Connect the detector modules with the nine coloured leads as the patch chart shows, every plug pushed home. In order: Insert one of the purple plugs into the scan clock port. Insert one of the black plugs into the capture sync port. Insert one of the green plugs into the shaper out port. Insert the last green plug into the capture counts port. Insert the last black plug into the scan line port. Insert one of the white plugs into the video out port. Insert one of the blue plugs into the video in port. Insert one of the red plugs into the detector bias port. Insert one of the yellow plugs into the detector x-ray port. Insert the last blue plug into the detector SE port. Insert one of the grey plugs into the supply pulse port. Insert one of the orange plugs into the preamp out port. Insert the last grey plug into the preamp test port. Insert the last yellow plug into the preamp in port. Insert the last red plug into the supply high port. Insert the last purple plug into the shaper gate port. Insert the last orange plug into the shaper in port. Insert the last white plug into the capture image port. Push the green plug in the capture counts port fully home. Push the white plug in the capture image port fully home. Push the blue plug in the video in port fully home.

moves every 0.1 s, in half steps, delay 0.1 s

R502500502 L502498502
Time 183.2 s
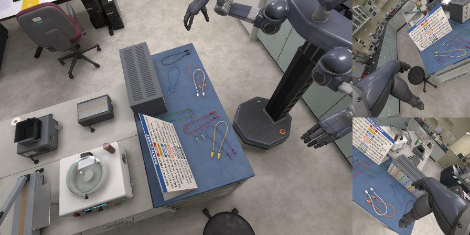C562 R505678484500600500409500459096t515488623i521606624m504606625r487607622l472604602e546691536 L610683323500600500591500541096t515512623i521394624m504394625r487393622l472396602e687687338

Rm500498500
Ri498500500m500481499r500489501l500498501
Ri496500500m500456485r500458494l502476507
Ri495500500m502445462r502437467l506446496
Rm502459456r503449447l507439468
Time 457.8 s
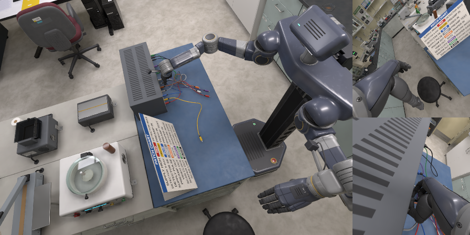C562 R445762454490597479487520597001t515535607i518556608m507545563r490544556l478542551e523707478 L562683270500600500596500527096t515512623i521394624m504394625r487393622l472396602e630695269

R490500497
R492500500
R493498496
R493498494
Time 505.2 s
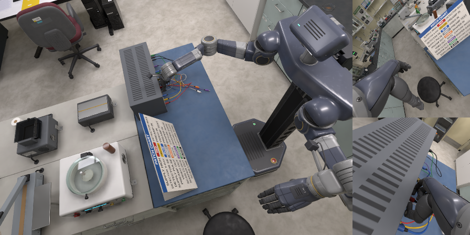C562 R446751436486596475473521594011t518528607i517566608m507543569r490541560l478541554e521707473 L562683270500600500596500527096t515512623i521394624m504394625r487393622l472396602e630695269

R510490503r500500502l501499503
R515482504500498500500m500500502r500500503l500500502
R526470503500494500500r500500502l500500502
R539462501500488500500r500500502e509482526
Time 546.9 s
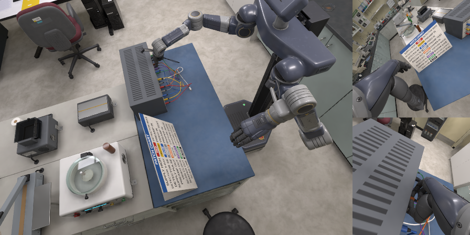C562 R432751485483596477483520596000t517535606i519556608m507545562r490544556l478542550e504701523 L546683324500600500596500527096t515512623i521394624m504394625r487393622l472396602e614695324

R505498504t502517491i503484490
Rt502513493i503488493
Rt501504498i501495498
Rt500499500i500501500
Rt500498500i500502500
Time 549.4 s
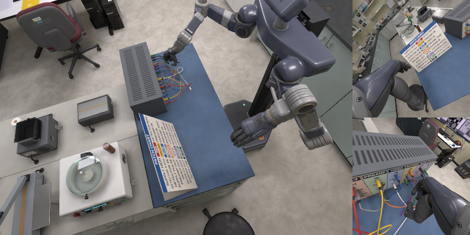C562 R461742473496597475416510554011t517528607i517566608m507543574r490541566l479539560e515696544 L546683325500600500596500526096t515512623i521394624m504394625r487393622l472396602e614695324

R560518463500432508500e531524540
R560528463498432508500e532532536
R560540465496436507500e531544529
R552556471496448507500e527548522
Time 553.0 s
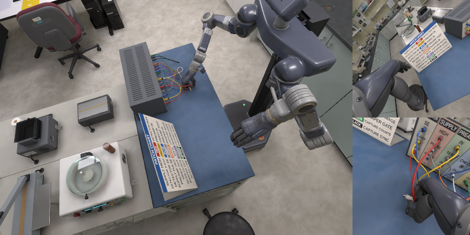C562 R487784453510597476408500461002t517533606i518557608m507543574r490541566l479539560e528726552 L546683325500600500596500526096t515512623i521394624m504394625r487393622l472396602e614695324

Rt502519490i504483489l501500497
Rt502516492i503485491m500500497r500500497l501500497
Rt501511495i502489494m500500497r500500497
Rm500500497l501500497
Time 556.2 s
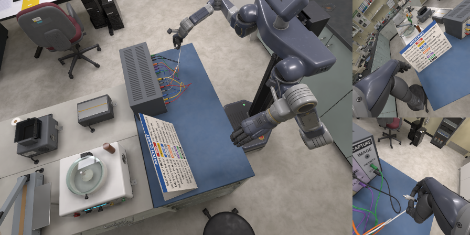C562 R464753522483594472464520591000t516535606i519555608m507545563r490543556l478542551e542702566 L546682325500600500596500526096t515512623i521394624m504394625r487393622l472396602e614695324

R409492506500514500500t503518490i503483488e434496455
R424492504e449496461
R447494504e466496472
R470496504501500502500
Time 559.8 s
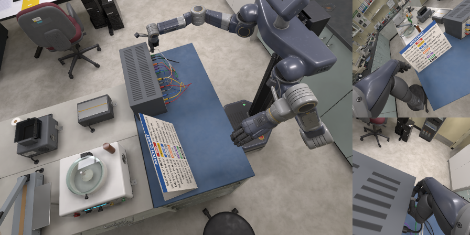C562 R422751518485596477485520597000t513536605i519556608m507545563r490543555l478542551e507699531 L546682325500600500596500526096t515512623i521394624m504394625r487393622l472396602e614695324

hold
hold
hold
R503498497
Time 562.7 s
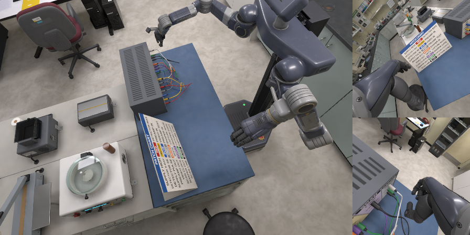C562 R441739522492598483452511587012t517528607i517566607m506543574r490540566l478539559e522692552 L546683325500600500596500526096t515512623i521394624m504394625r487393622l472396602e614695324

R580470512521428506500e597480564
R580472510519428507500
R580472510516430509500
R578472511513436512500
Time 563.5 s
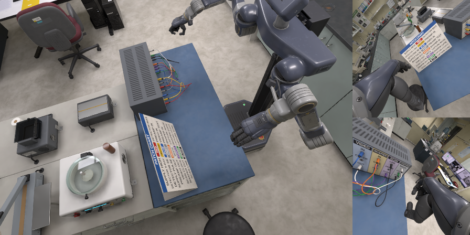C562 R473728527487599502402486512012t517528607i517566607m506543574r490540566l478539559e566693573 L546682325500600500596500526096t515512623i521394624m504394625r487393622l472396602e614695324

hold
hold
hold
R503498503500500500500
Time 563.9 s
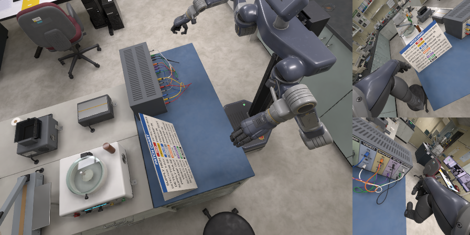C562 R475727527486599501401486508012t517528607i517566607m506543574r490540566l478539559e569694574 L546683325500600500596500526096t515512623i521394624m504394625r487393622l472396602e614695324

hold
R496504501498504499500
R486512498494512498500
R475522499486526498500
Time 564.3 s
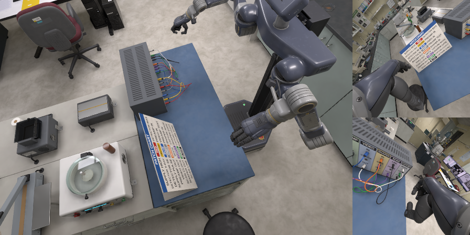C562 R475727527486599501401486509012t517528607i517566607m506543574r490540566l478539559e569694574 L546683325500600500596500526096t515512623i521394624m504394625r487393622l472396602e614695324

R461532500478542498500e448508492
R452542499471554498500e439514489
R451544497468560502500e437524487
R451544497467562506500e440534485
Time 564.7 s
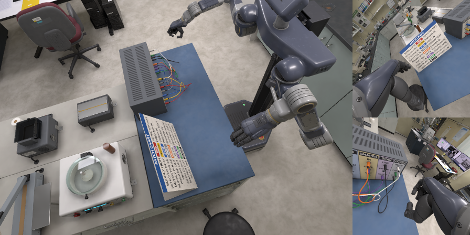C562 R466734526487599489408492539012t517528607i517566607m506543574r490540566l478539559e558696572 L546683325500600500596500526096t515512623i521394624m504394625r487393622l472396602e614695324

R451544497468564510500e441540480
R451544497471566515500e444544478
R451544497472566519500e443552472
R455546496476560520500e446548469
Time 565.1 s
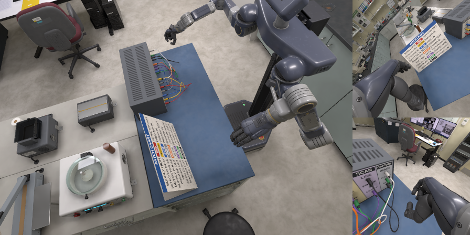C562 R454744525471593476438501578012t517528607i517566607m506543574r490540566l478539559e546705568 L546683325500600500596500526096t515512623i521394624m504394625r487393622l472396602e614695324

R460550495483550516500
R466544497489534511500
R478536498494518507500
R490522499499508504500
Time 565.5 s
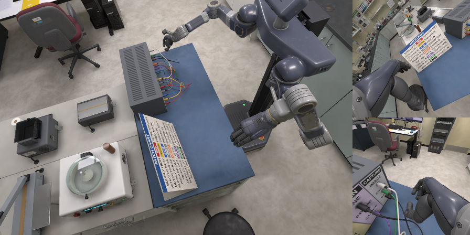C562 R444755524452585477470508595012t517528607i517566607m506543574r490540566l478539559e536715562 L546683325500600500596500526096t515512623i521394624m504394625r487393622l472396602e614695324

R498508499
hold
hold
hold
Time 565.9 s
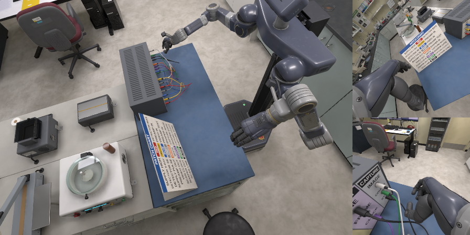C562 R442758524450584479473508596012t517528607i517566607m506543574r490540566l478539559e534717560 L546683325500600500596500526096t515512623i521394624m504394625r487393622l472396602e614695324

R490502499
R479506494
R468510489e472498480
R458512486e466498474
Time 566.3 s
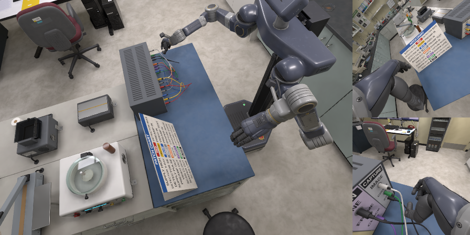C562 R439759523450584479473508596012t517528607i517566607m506543574r490540566l478539559e532717559 L546683325500600500596500526096t515512623i521394624m504394625r487393622l472396602e614695324

R454512485e466502472
R456512488e470502473
R463508490
R471506492
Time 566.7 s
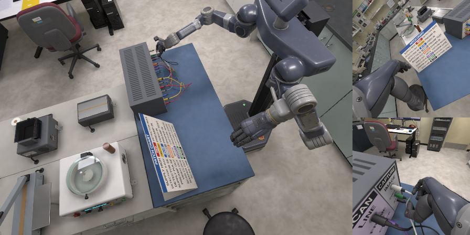C562 R429762520450584479473508596012t517528606i517566607m506543574r490540566l478539559e525717553 L546683325500600500596500526096t515512623i521394624m504394625r487393622l472396602e614695324

R475504491
R477504492
R481504495
R487504496
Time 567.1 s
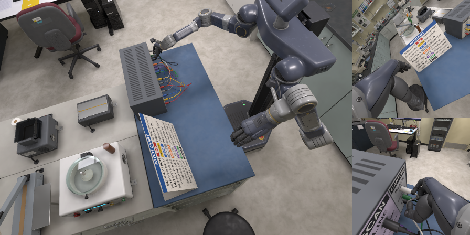C562 R423763518450584479473508596011t517529606i517566607m506543574r490540566l478539559e521718549 L546683325500600500596500526096t515512623i521394624m504394625r487393622l472396602e614695324

R494502498
hold
Rt500503501i500496501
Rt500504501
Ri501495500
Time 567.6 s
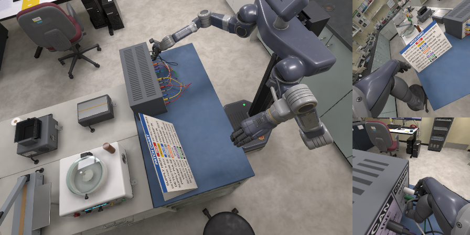C562 R422763518450584479473508596010t517530606i517566608m506543574r490540566l478539559e520718547 L546683325500600500596500526096t515512623i521394624m504394625r487393622l472396602e614695324

Ri501494500
Rt501496501i501494500
Ri500495500
hold
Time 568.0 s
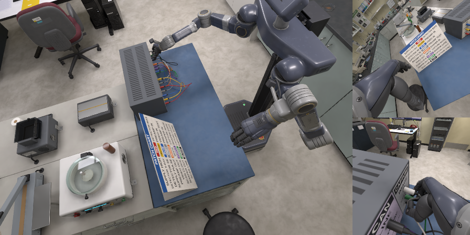C562 R422763518450584479473508596003t517533606i518559608m506543574r490540566l478539559e520718547 L546683325500600500596500526096t515512623i521394624m504394625r487393622l472396602e614695324

Rt501506498i501494496m500500499r500500499l500501499
Rt502514494i503488492m500500497r500500497l501501498
Rt503519491i504484489m500500497l501501497
Rm500500497r500500497
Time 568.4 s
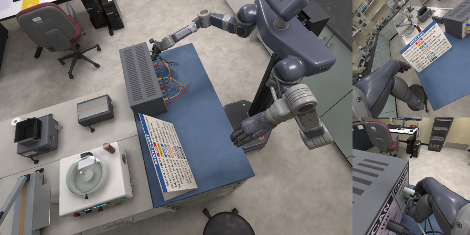C562 R422763518450584479473508596001t517534605i519556607m506543573r490540565l479539558e520718547 L546683325500600500596500526096t515512623i521394624m504394625r487393622l472396602e614695324

Ri503483490m500500497r500500497l500500498
R500500500t503516491i504483489m500500497r500500497l500500498
Rt502516491m500500497r500500497l500500498
Rt502517491i503482488m500500497r500500497l500501498
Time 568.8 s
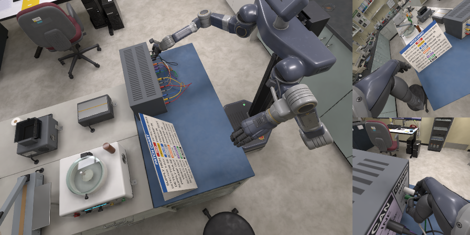C562 R422763518450584479473508596000t517535605i519556608m506543569r490540561l479540555e520718547 L546683325500600500596500526096t515512623i521394624m504394625r487393622l472396602e614695324

hold
R498500499i504482488m500500497r500501498l500501498
R494500498
R490500497
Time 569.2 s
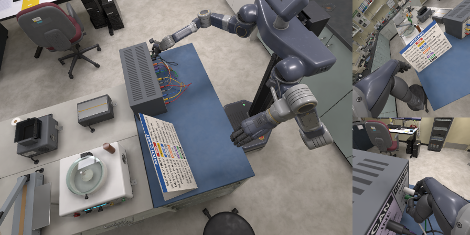C562 R422763518450584479473508596000t517536605i519557608m506543565r490540558l478541553e520718547 L546683325500600500596500526096t515512623i521394624m504394625r487393622l472396602e614695324

R488500497i504481488m500501498r499501499l500501498
R487500496
R485500496
R492500498m500501499r500501499
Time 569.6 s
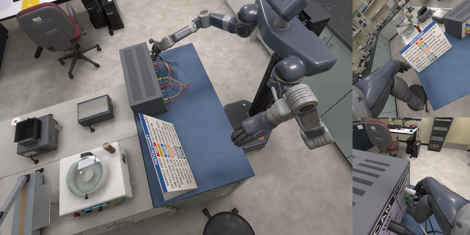C562 R421763518450584479473508596000t515536605i518556608m506544564r490542557l478542551e519718546 L546682325500600500596500526096t515512623i521394624m504394625r487393622l472396602e614695324

R500500500e503494505
R502500499
R501500498
hold
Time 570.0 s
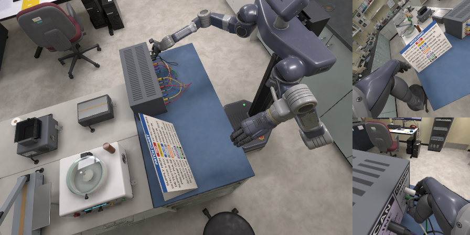C562 R421763518449584479473508596000t516535605i519556608m506545563r490542556l478542551e519717547 L546683325500600500596500526096t515512623i521394624m504394625r487393622l472396602e614695324

hold
Ri504482488r500501500
Rt503512495i503488492m500499502r500500502l500499501
Rt502502500i500500497m500499506r500499503l501498505
Rt501494501i499508499m500499510r500498508l501498508
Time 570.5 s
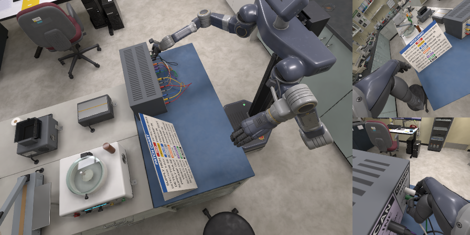C562 R421763518450584479473508596000t516535605i518556608m506545563r490543556l478542551e519717547 L546683325500600500596500526096t515512623i521394624m504394625r487393622l472396602e614695324

Rt501493502i499510500r500499505l501498506
Rt501491503i499509501m500500506l500499504
Rt501494502i499504501m500500504r500500502l500500502
Rt501495501i499500500m500500503
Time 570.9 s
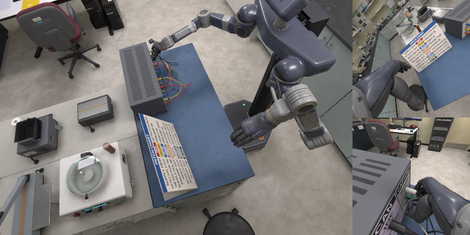C562 R421763518450584479473508596010t517530606i518566608m506544573r490541563l479539558e519717547 L546683325500600500596500526096t515512623i521394624m504394625r487393622l472396602e614695324

R502500501i500498500r500500502
R510500503
R519498505r500499501
R534492511t501499501m500500499r500499501
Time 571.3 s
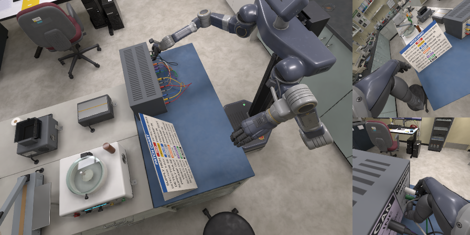C562 R422763518450584479473508596013t517526606i517566608m506543575r490541565l478539559e520717547 L546683325500600500596500526096t515512623i521394624m504394625r487393622l472396602e614695324

R550488516t501500501
R557486518t500502500e537496537
R559486518e538494535
R559486518t499502499e540496534
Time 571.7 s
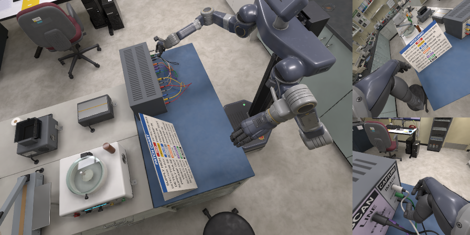C562 R431761521449584479473508596013t518526607i517565608m506543575r490540566l479539559e526718554 L546683325500600500596500526096t515512623i521394624m504394625r487393622l472396602e614695324

R554488515e538498529
R540492511e528500520
R525494509e516500511
R513498506e511500507
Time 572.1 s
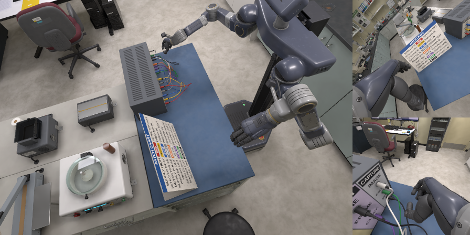C562 R443758524449584479473508596011t517528606i517565608m506543575r490540566l479539559e534717560 L546683325500600500596500526096t515512623i521394624m504394625r487393622l472396602e614695324

hold
hold
R501498498
hold
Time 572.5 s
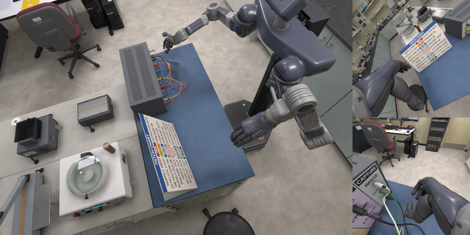C562 R444758524450584479473508596011t517528606i517565608m506543575r490540566l479539559e536717561 L546683325500600500596500526096t515512623i521394624m504394625r487393622l472396602e614695324

R500496500
R496482501499500496500
R490464499499498489500
R474442497497496472500
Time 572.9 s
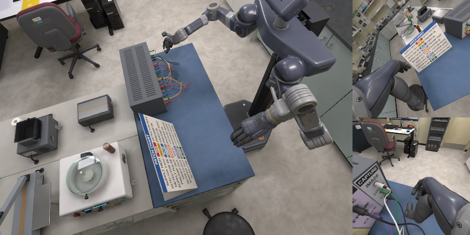C562 R443757524451584479473509596011t517528606i517565608m506543575r490540566l479539559e535716561 L546683325500600500596500526096t515512623i521394624m504394625r487393622l472396602e614695324

R461428491497496460500e431430456
R464440486496494462500e431432448
R474464489496494470500
R487482496
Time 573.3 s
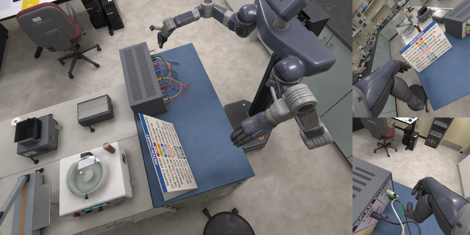C562 R437744522474593475473518595011t517528606i517565608m506543575r490540566l479539559e523704553 L546683325500600500596500526096t515512623i521394624m504394625r487393622l472396602e614695324

hold
R503498503500500500500
hold
hold
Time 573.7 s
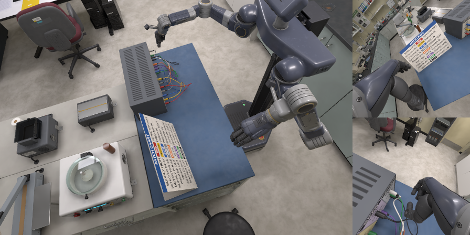C562 R436742522481595474473521594011t517528606i517565608m506543575r490540566l479539559e520701550 L546683325500600500596500526096t515512623i521394624m504394625r487393622l472396602e614695324

hold
hold
R489502501
R474506497
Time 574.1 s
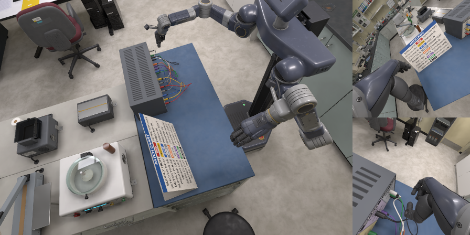C562 R435742521481595474473521594011t517528606i517565608m506543575r490540566l479539559e519701550 L546683325500600500596500526096t515512623i521394624m504394625r487393622l472396602e614695324

R458510493
R451514491
R461520491
R477522492
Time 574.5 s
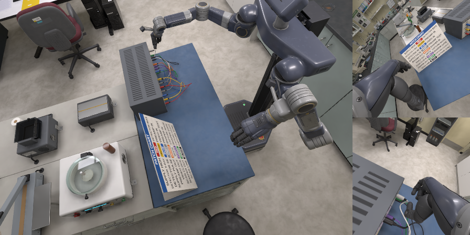C562 R427744520481595474473521594011t517528606i517565608m506543575r490540566l479539559e514702543 L546683325500600500596500526096t515512623i521394624m504394625r487393622l472396602e614695324

R489524495
R495524495
R499518496
R499512496
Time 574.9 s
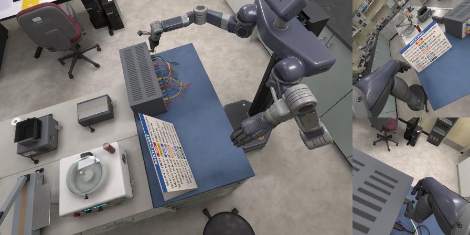C562 R423750518481595474473521594011t517528606i517565608m506543575r490540566l479539559e512705539 L546683325500600500596500526096t515512623i521394624m504394625r487393622l472396602e614695324

R501506498
R502502501
hold
Rt500504500i500496500
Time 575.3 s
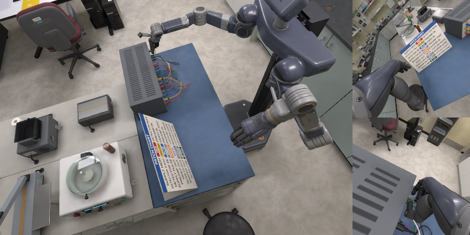C562 R423752518481595474473521594011t517528606i517565608m506543575r490540566l479539559e511706539 L546683325500600500596500526096t515512623i521394624m504394625r487393622l472396602e614695324

Ri501495500
Rt500504500i501495500
Rt500503500i501495500
Ri500495500
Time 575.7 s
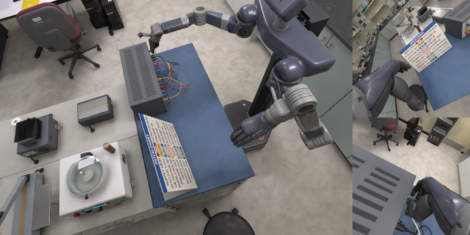C562 R423752518481595474473521594005t517532606i518561608m506543574r490540566l479539559e511706539 L546683325500600500596500526096t515512623i521394624m504394625r487393622l472396602e614695324

Rt500502500i500495500
Rt500498499i500499499
Rt501505497i502493496m500500498r500500499l500500499
Rt502513493i503488491m500500497r500500497l500500497
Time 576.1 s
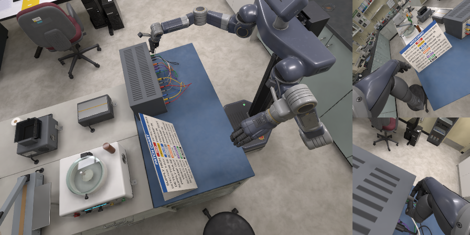C562 R423752518481595474473521594003t517532606i518558608m506543574r490540566l479539559e512706539 L546683325500600500596500526096t515512623i521394624m504394625r487393622l472396602e614695324

Rt502517491i503484489m500500497l501500497
Ri503485490m500500497r500500497
Rt502516491i504484490m500500497r500500497l501501498
Rt502516492m500500497l501500498
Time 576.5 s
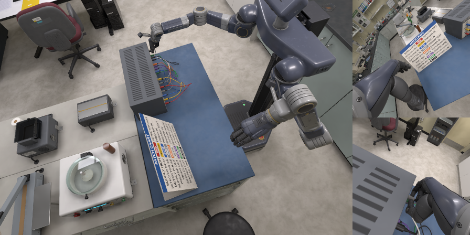C562 R423752518481595474473521594000t518535605i519556607m506543570r490540562l479539556e511706539 L546683325500600500596500526096t515512623i521394624m504394625r487393622l472396602e614695324

Rm500500497r500500497l500500498
Rm500500497r500500497l500500498
hold
R499498498t502516491m500500497r500501498l500501498e497490495
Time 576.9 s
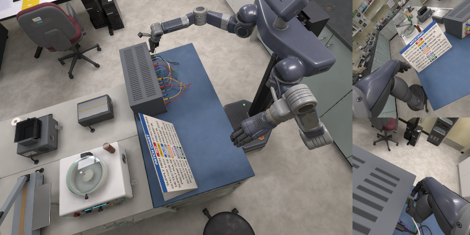C562 R423752518481595474473521594000t518536605i519556607m507544567r490540559l479540554e511706539 L546683325500600500596500526096t515512623i521394624m504394625r487393622l472396602e614695324

R495498496e494492490
R493498494
R492500492m500501498r500501499l500501499
R491500489
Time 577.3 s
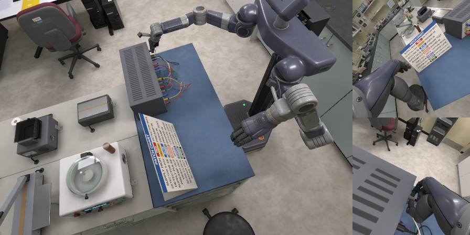C562 R422752518481595474473521594000t517536605i519556607m507544564r490541558l479541552e511705538 L546682325500600500596500526096t515512623i521394624m504394625r487393622l472396602e614695324

R489498489
Ri504483489r499501499
hold
R495500495
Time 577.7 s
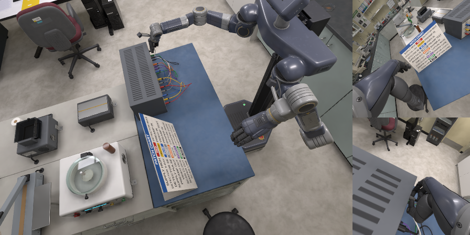C562 R422752518481595474474521594000t516536605i519556607m507545563r490542557l478542551e510705537 L546682325500600500596500526096t515512623i521394624m504394625r487393622l472396602e614695324

R499500498
R499500498
hold
hold
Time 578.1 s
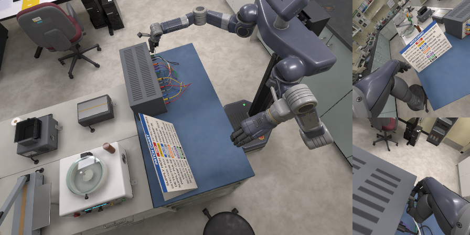C562 R422752518481595474473520594000t516536605i519556607m507545563r490542556l478542551e511705538 L546683325500600500596500526096t515512623i521394624m504394625r487393622l472396602e614695324

Rt502508496i502491495
Rt499500500i500499500
Rt500499500i500501500
Rt500497501i499502500
Rt501496501i500503499
Rt500493500i499507500m500499503r500499502l500499501
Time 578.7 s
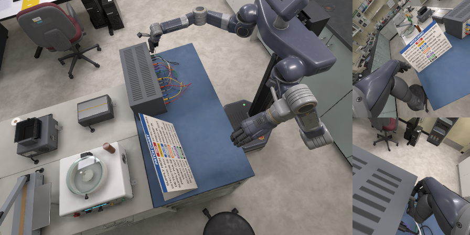C562 R421752517481595474473521594002t516534605i518559608m507545563r490542556l478542551e511705538 L546683325500600500596500526096t515512623i521394624m504394625r487393622l472396602e614695324

Rt501495500i499507500m500499506r501497503l500498504
Rt501498500m500500507r500499506l500499503
R503498503i500501500m500500506r500500504l501498503
Rm500500505r500499503l501498503
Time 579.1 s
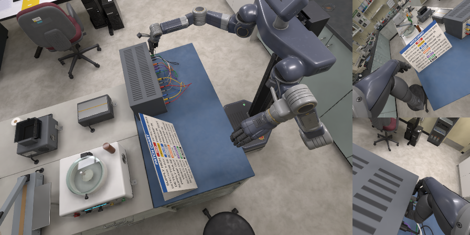C562 R421752517481595474473521594012t517528606i517566608m507544568r490540560l478540554e511705537 L546683325500600500596500527096t515512623i521394624m504394625r487393622l472396602e614695324

R505496504m500500504r500500502
R509488505r500500502l500500502
R515476504r500500502
R524464503r500500502l500500501
